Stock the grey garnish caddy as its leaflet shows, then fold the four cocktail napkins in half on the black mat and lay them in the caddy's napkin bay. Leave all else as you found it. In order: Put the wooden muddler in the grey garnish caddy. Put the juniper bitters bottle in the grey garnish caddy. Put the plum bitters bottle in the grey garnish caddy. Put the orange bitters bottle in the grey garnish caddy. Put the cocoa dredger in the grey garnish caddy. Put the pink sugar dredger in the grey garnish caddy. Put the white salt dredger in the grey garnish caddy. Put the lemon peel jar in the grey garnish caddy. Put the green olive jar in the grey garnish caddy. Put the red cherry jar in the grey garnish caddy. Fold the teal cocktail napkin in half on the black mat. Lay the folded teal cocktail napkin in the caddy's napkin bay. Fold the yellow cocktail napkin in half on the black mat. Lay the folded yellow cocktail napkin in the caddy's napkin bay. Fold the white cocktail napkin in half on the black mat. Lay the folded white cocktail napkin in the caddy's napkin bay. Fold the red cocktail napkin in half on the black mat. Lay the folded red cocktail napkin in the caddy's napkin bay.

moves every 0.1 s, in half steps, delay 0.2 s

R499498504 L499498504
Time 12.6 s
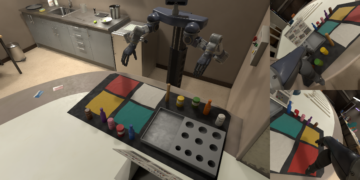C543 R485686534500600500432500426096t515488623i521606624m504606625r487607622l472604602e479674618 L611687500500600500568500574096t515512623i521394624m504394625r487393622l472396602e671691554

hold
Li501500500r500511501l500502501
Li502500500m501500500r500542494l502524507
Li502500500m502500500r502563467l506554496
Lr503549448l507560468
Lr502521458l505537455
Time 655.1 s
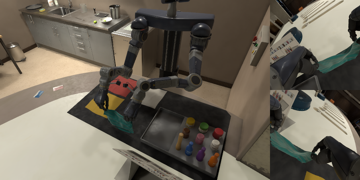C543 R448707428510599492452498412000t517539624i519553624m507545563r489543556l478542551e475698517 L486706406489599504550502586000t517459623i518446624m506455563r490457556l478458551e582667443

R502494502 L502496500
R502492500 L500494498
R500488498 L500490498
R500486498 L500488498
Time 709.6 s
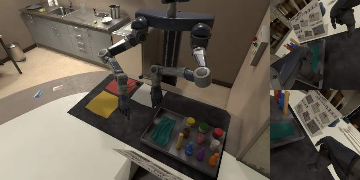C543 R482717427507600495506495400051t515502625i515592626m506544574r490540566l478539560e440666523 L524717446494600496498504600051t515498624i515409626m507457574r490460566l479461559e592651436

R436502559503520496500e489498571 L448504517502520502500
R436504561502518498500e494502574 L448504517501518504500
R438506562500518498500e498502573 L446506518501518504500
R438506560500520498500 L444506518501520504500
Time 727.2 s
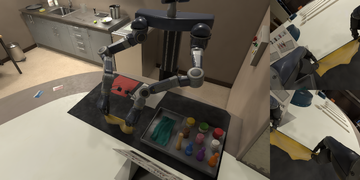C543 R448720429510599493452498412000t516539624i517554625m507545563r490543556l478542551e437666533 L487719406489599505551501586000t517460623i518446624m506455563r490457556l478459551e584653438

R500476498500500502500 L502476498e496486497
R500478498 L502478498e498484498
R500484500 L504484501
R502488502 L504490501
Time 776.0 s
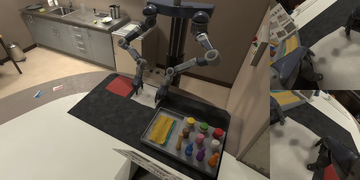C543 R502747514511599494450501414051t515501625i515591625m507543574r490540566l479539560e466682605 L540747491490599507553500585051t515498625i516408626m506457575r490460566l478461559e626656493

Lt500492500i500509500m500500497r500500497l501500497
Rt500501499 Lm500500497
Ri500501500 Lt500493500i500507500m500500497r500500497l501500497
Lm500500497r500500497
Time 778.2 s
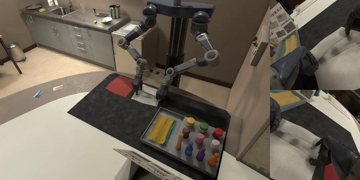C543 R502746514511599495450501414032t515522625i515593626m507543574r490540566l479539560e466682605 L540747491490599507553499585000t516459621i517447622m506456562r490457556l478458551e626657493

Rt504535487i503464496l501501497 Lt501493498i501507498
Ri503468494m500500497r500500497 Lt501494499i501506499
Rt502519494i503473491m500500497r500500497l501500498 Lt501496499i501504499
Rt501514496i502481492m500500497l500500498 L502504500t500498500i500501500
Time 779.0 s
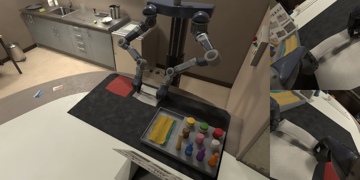C543 R502747514511599494450500414000t518557616i516567625m507543568r490540560l479540555e467682605 L540747491490599507553499585000t516458622i517447623m506455563r490457556l478458551e626657493

Rt500509497i502477492r500501498l500501498 L502504500t500504501i500497501m500501504r500501504l501501503
Rt500507498i502479493m500501498r500501498 Lm500500504r500501503l501501503
Rt500504499i502481494m500501498l500501499 Li499496502m500500504r500501503l500501503
Rt500502500i502484495r499501499 Lt499504502
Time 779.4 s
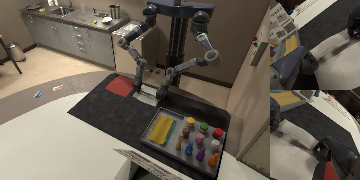C543 R502746514511599494450500413000t517559617i516569625m507544565r490541557l478541552e467682606 L540747491490599507553499585000t516459622i517447623m506456567r490459560l479460554e626657493

Rt500499502i502487497r499501499 Lm500500502r500500502l500500502
Rt499496503i501489497 Lm500500502
Rt499495503i501491497 Lr500500502
Rt499499501i501492498 Lt500502501i500498501l500500501
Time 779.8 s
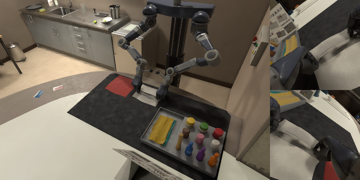C543 R501747514511599494450500414000t517556620i516568625m507545563r490542556l478542551e467682605 L540747491490599507553500585000t515459623i517447624m507456571r490459563l478460557e626657493

Rt500506498i502488497 Lt500496499i500503499r499500500
R502506502t500507497i502486496 L502504500t501490496i502510496m500500497r500500497l500500498
Lt501486494i502514494
R502504500t500508496 Lm500500497r500500497l501499498
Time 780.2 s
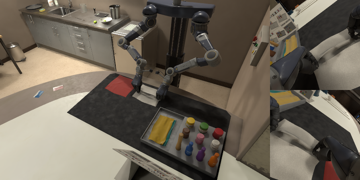C543 R501747514511599494450500414000t517555621i516566624m507545563r490543556l478542551e467682605 L540747491490599507553499585000t516459623i517448624m506456572r490459564l478460558e626657493

Lm500500497r500500497l501499498
R504504501t500508497 L502504500m500500497l501499498
Rt500507498i501492498r500501500 Lm500500497r500499497l500500498
Rt500509496i501490497 Lm500500497l500500498
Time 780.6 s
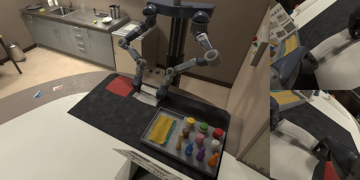C543 R501747514511599494450501414000t517554621i516562623m507545563r490543556l478542551e467682605 L540747491490599507553499585000t515458622i517449624m507456567r490459560l479459554e626657493

Rt500511495 Lm500500497r500499498l500500498
Ri502489497 Lr500499498l500499498
Lm500499498
R502502500 L502502500r499499499
R502500500 L502500500
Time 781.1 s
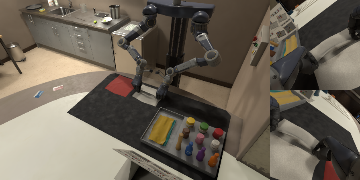C543 R501747514511599494450501414000t517554622i516563624m507545563r490543556l478542551e467682605 L540747491490599507553499585000t515458622i517449624m507455563r490458556l478458551e626657493

R502496500500500500500 L502496500t502487495
R502490500 L502490500
R502484502498500502500t499508497i501490497 L502486502498498502500t501492498i501507497
R501482504t499506498i501492498 L501482504t501497499i501503499
R501478504t500508496i501490497 L501478504t501494498i501505498
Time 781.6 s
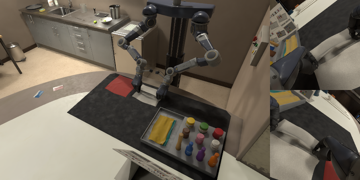C543 R501746514511599494450501414000t517554622i516564624m507545563r490543556l478542551e466682605 L540746490490599507553499585000t515458622i517448624m507455563r490457556l478458551e626656493

R502478502t498494502i499499501m500498511r500497510l501497509 L502478502t501499502i500500502m500502512r500502510l501503508
hold
Rt498491502i500497501 Lt500498501i500504500
Rt499491501i501493500m500500502 Lt501495498i501506498
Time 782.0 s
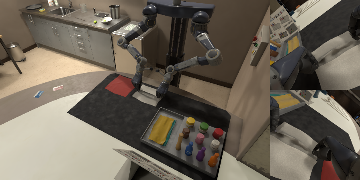C543 R501741514510599493450500414000t516551623i515564625m507543569r490541562l479539556e466681606 L540741491489599506552501585000t515459624i517446626m507457569r490459562l479461556e628654493

R502498502t500485500i500502500m500500501 L502498502t500500499i500501499
Rt500477500i499513500 Lt500514500i499486501
R502496502t500472500i499522500 L502496502t501522501i498475501
R500496502t500478500i500518500 L502496502t501527500i499473500
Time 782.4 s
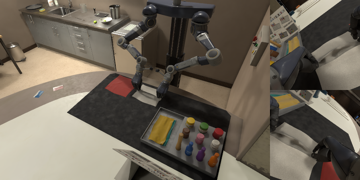C543 R502741514510599494450500414001t515537625i516562626m507543574r490540566l479539560e466681606 L540741491489599506552500585000t515460625i516447626m507457574r490459566l479461559e628654493

R500496502 L500496502t500518499
R502496502498500502500 L500496502498500502500
R502496502 L502496502i500498499
hold
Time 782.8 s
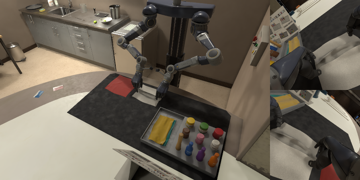C543 R501741514510599493450499414036t515512625i515582626m507543574r490540566l479539560e465681606 L540741491489599506552501585034t515487625i515419626m507457575r490459566l479461559e628654493

L502498502
R502500502 L502500502
R501502504 L501502504
R503504505 L501504504
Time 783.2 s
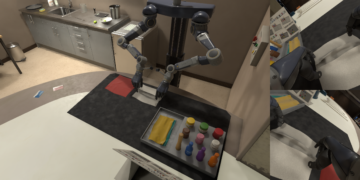C543 R502740514510599493450498414037t515511625i515583626m507543574r490540566l479539560e466681606 L540740491489599505552501585037t515489624i515418625m507457575r490459566l479461559e628654493

R503504505498498500500 L501504504
R502504502 L504504503
R502502502 L504502503
R502502502 L502502502
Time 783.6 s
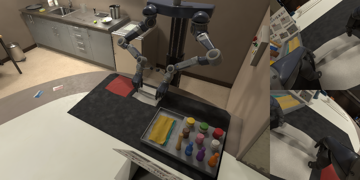C543 R502742514510599492450498413037t515511625i515583626m507543574r490540566l479539560e466682607 L541742491489599505553501585037t515489624i515418625m507457575r490459566l479461559e628655493

hold
hold
R500502502502500500500 L502502502
R500504502 L502504502
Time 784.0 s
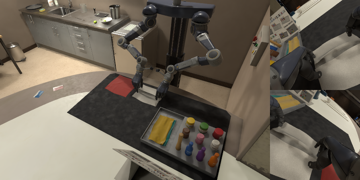C543 R502742514510599492450498413037t515511625i515583626m507543574r490540566l479539560e466682607 L541742491489599505552501585037t515489624i515418625m507457575r490459566l479461559e628656493

R500506502502500498500 L502508502502500498500
R500508502502500498500 L502510502
R500510502 L501508504
R502508502 L501508504
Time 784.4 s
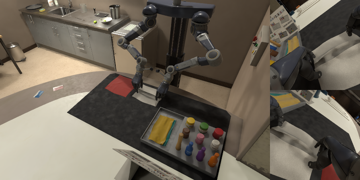C543 R502743515511599494450500413037t515511625i515583626m507543574r490540566l479539560e466682607 L541743491489599506552500585037t515489624i515418625m507457575r490459566l479461559e628656493

R502506502 L502506502
R502504502 L502504502
R502504502 L502502502
L502502500
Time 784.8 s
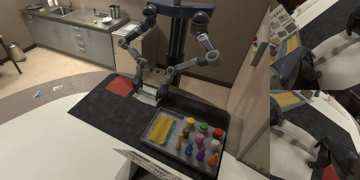C543 R502745515511599494450500413037t515511625i515583626m507543574r490540566l479539560e466683607 L541745492490599506552500585037t515489624i515418625m507457575r490459566l479461559e628658493

hold
L500500502
hold
hold
R502500500
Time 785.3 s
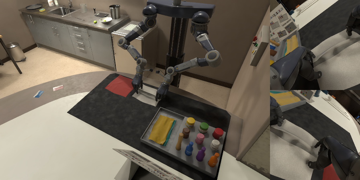C543 R502746515511599494450500413037t515511625i515583626m507543574r490540566l479539560e467683607 L541746492490599506552500585037t515489624i515418625m507457575r490459566l479461559e628658494

R502502500 L502500502
R500504502 L502502502
R500504502
R500504502 L502502502
R502504502 L502504502
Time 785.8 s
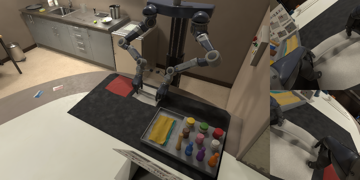C543 R502746514511599494450500413037t515511625i515583626m507543574r490540566l479539560e467683607 L541746492490599506552500585037t515489624i515418625m507457575r490459566l479461559e628658494

Rt500501500
hold
Ri500499500
hold
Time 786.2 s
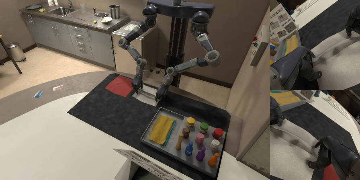C543 R502746514511599494450500413037t515511624i515583626m507543574r490540566l479539560e467683607 L541746492490599507553500585036t515488624i515418625m507457575r490459566l479461559e628659494

Lt500501500
hold
Ri500499499
Rt501496500i500504500 Lt500505500i500496500
Rt501486500i500515500 Lt500515500i500486500
Rt501480499i500517500 Lt501523499i500478499
Rt501476497i500518498 Lt501528495i500485499
Rt501480494i501517495 Lt501521494i500493499
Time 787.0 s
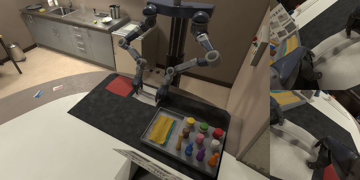C543 R502747514511599494450500413054t515499625i515593626m507543574r490540566l479539560e467683607 L541746492490599506552500585056t515500625i515403625m507457575r490459566l479461559e628659494

Rt500486494i501513495 Lt500509497
R500502502t499500500 Lt500496502
Rt501507503i500498501 L500500502t499492503
R502502502t500508504i500494503 L500502502t499493503
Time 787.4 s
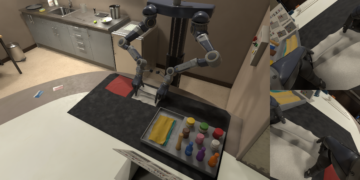C543 R502747514511599494450500413082t516480620i516611621m507543574r490540566l479539560e467684607 L541747492490599506553500585077t516518621i515396624m507457575r490459566l479461559e628659494

R502504502t499505502i499494503
Rt499505502
Rt499505502i500496502 L502502500t500498501
hold
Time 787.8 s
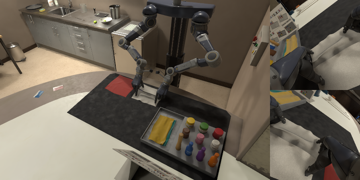C543 R502747514511599494450500413075t516486622i515607623m507543574r490540566l479539560e467684607 L541747492489599506552500585071t515512623i515396624m507457575r490459566l479461559e628659494

R500504502t499508502i500492502m500500499r500500499l500500499
Rt499513504i500487504m500500497r500500497l501500497
Rt499515504i500486504 L502504500t499498500
Rt500512503i500489503m500500497r500500497l501501497 Li501500500
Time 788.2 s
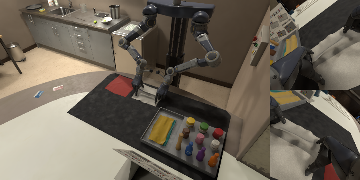C543 R502747514511599494450500413071t516488623i515605624m507543573r490540565l479539559e467684607 L541747492489599506552500585070t516511623i515396624m507457575r490459566l479461559e628659494

Rt500508502i500493502m500500497r500500497l500500497 L500502500
R500504502t500505501i500496501m500500497l500501498
Rt499504501i500497501r500501499 Lt498499501
Rt500503501m499500500r500501501l500501501 L502502502
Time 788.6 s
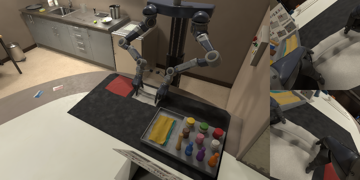C543 R502747514511599494450500413065t516492624i515601625m507543569r490540561l479539555e467684607 L541747492489599506552500585070t516511623i515395624m507457575r490459566l479461559e628659494

Rt500502500i500499500m500500502
Rr500500502l500500502
Rm500500502 Li500501500
Rt500501501m500500502r500500502
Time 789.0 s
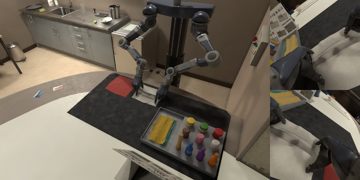C543 R501747514510599494450500413064t515493624i515599626m507543570r490541562l478540556e467684607 L541747492489599507552500585070t515511623i516395624m507457575r490459566l479461559e628659494

Rl501499501
Ri500501500m500500502 Lt499497500i500502500
Rt500504501i500499500l500500501 Lt499496501i499510503
R503502505t500515502i500487502m500500499r500500499l500500499 L502498500t500488501i500519502
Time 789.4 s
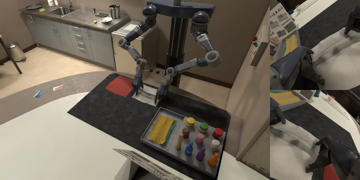C543 R501747514511599494450500413063t516493625i515598626m506543572r490541564l479539558e467683607 L541747492490599507552500585071t515512623i515395624m507457575r490459566l479461559e628659494

R503496505t500528502i500473502m500500497r500500497l500501498 L502494500t500483501
R503490505t501537500i502465500m500500497 L502488502
R505484507t501529498i502472498m500500497r500500497l501501498 L501482504t500487500i500511500
R505482507t502528491i503472489m500500497r500500497l501501498 L501480504t500485500i500512500
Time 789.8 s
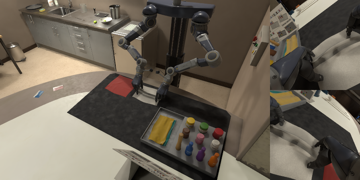C543 R502746515511599494450500413035t516512627i515581628m506543570r490541562l479540556e467683607 L541746492490599506552500585049t515498624i515413626m507457575r490459566l479461559e628659494

R503482507t499499499i498502499m500500505r500499505l500498503 L501482504498500502500t500485500i500511500
R503486507i498510502l501498503 L503486507t500489500i500512500
Rl500498503 L501492504t500491500i500506500
Ri499503500l500500502 Lt500492500i500506500
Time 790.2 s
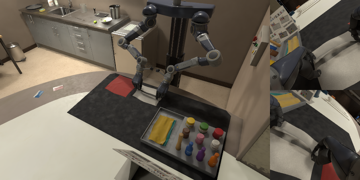C543 R503742516511599494450500413006t516532624i516562625m507543573r490540564l479539558e466683608 L541742493489599506552501585023t515480624i515428626m507457575r490459566l479461559e629657494

Lt501494499i501510498m500500499r500500499
Lt500501500i499503500m499500500r501500500
Lt500496499i500505499
Lt501486497i502512496m500500497r500500498l500499498
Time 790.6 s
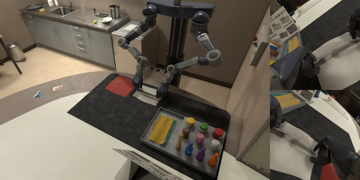C543 R503742516511599494450500413011t515528625i515565625m507543574r490540566l479539559e466683608 L541742492489599505552501585011t515473624i516437625m506457574r490459566l479461559e629657494

Lt500498500i500502500m500499500r499500500l500499500
Lt500504501i499493501m500500501r500500501l500500501
hold
R502498502 L502498502i499495501
